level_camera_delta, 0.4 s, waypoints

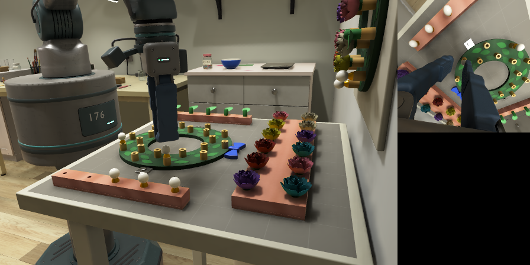R -67 155 490, 0 100 0, -28 0 96, 23. Camera 1024, -2 31 95, 100 5 0

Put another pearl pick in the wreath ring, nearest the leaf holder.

R518505390500457500500
